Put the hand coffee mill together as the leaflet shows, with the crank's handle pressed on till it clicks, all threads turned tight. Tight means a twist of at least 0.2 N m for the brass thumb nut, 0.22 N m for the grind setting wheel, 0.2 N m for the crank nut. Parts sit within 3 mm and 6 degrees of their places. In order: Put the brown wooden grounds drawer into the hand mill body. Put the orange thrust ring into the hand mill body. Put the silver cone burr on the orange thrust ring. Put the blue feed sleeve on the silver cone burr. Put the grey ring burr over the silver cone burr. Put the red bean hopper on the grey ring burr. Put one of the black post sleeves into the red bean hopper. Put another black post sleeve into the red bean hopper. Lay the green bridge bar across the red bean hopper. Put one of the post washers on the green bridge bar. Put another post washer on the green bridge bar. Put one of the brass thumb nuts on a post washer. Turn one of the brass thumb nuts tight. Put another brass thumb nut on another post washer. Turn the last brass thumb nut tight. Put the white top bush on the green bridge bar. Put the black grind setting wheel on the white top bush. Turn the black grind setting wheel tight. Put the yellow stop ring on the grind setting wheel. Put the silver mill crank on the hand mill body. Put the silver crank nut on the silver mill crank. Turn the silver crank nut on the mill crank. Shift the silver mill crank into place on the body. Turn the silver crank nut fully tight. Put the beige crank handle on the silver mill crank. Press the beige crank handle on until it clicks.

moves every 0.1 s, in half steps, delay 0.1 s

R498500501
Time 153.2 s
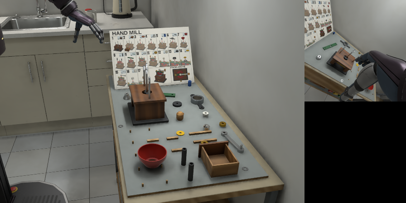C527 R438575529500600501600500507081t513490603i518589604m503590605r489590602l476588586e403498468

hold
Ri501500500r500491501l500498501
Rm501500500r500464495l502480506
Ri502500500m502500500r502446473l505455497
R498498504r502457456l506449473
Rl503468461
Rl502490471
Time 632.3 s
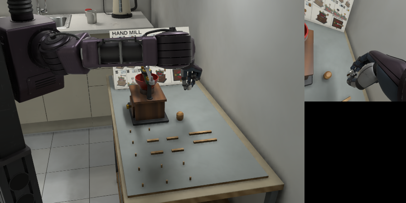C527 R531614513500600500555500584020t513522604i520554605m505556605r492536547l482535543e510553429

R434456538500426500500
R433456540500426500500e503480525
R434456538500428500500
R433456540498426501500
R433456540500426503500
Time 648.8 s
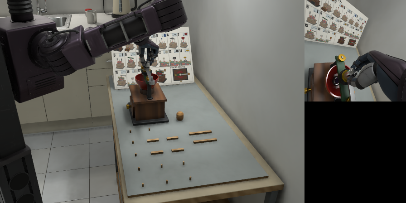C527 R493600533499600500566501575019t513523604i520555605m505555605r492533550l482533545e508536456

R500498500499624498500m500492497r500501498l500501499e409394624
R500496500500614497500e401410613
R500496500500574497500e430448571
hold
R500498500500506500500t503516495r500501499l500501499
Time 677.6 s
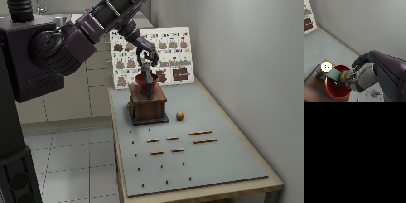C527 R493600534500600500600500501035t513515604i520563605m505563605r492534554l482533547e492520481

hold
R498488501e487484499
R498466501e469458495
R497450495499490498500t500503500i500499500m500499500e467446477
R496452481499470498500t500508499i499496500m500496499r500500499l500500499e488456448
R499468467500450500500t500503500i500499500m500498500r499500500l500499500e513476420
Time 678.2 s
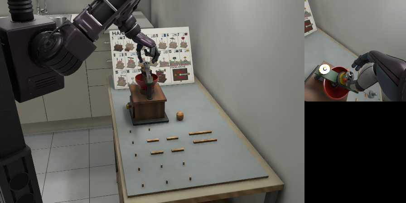C527 R493595534500600500600500503034t513516605i520563605m505563605r492534555l482533550e488514479

R502484457501438502500t501508498i500496499m500495499r500500499l500500499e533494404
R502494454500432500500t500497500i500501500m501500500r500500501l500500501e554524392
R501498456500430500500i500501500m500501500e569558382
R499500457500430500500e568584377
R499498457500430500500e557594375
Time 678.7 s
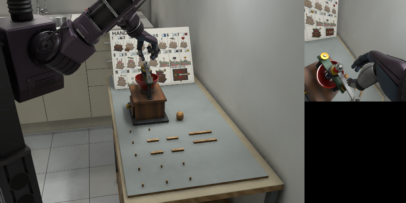C527 R494591524500600500586500550027t513520604i520560605m505560605r492534555l482533550e497516457

R499498457500430500500e538592379
R499498457498430501500e520586386
R499498457498432501500
R500496458500430500500
R500498458500432500500
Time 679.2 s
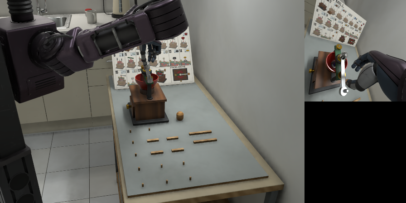C527 R494591512500600500541500591030t513518604i520561605m505561605r492534556l482533550e505538425

R501504460500434500500
R502512467500446500500
R500526483500468500500
R498528494
R497520502499496498500
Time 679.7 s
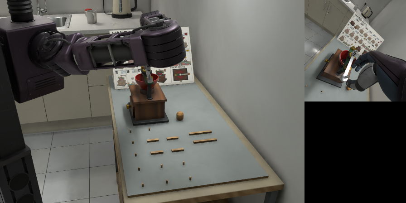C527 R495593505500600501501499600030t513518604i520561605m505561605r492534556l482533550e504546416

hold
R498500501
hold
R498500501t500504500i500496500m500496500
R500512503t500503500i500499500m500499500r500500499
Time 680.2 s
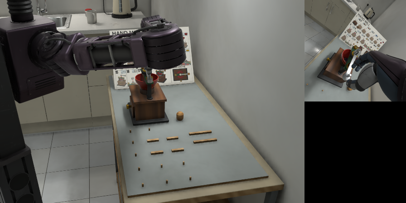C527 R495595505500600500499500600030t513518604i520561605m505561605r492534556l482533550e504547416

R500524507i500498500m500498500
R500532507t500502500
R498532504i500498500m500498500
R498522501t500502500i500499500m500499500
Rt500501500i500499500m500499500
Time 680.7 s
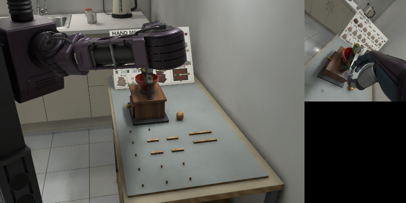C527 R495601506500600500499500600024t513522604i520558605m505558605r492534555l482533550e505548417

Rt500503500i500499500m500499500
Rt500502500i500497500m500497500
Rt500503500i500496500m500496500
Rt500503500i500496500m500496500r500500501
Rt500503500i500496500m500496500
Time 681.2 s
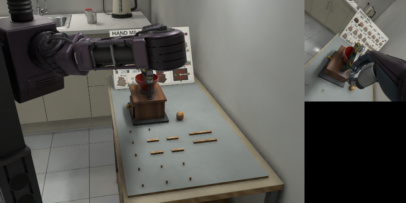C527 R495602506500600500499500600018t513524604i520555605m505555605r492534555l482533550e505549417

Rt500503500i500496500m500496500
Rt500503500i500496500m500496500
Rt500498500i500496500m500496500
Ri500496500m500496500
Ri500495500m500496500
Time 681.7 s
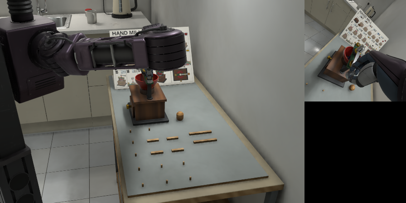C527 R495602506500600500499500600008t513528604i520549605m505549605r492534556l482533550e505549417

Ri500495500m500495500
Ri500499500m500499500
Rt500505499i499498499m500499499r500500499l500500499
Rt500509498i499496498m500497498r500500498l500500498
Rt501511497i499495497m500496497r500500497
